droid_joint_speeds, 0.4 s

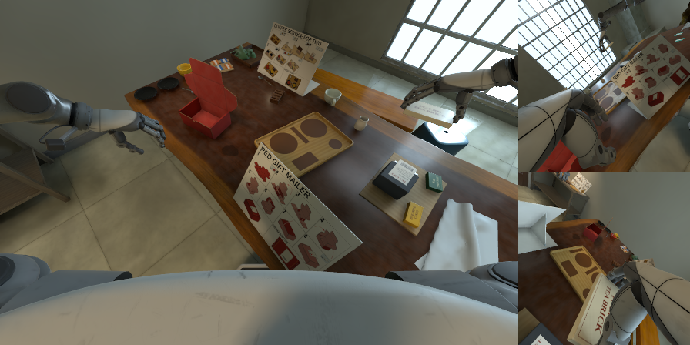R joints 30 81 -18 90 105 -71 -43, 604 -542 356, 5 -5 -100, 62 79 -1, 104, tips 8 -19 128, 25 123 130, 7 121 133, -11 121 128. L joints 45 98 -56 128 122 -33 -42, 493 329 322, 7 -16 -99, -42 89 -17, 49, tips 13 -18 134, 25 -83 136, 7 -83 135, -12 -84 131. Torso joints 819. Base. Head 0 57. Camera 125 -1 753, 54 0 -84, 0 -100 0

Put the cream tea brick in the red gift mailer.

[0.09, -0.10, -0.07, 0.49, -0.12, 0.03, 0.31, 0.00, 0.000, 0.000, 0.000, 0.000, 0.000, 0.000, 0.000, 0.000, 0.000, 0.000, 0.000, 0.000, 0.00, 0.00, 0.00, 0.00, 0.00, 0.00, 0.00, 0.53, 0.000, 0.000, 0.000, 0.000, 0.000, 0.000, 0.000, 0.000, 0.000, 0.000, 0.000, 0.000, 0.001, 0.000, 0.000, 0.000, 0.00, 0.00]
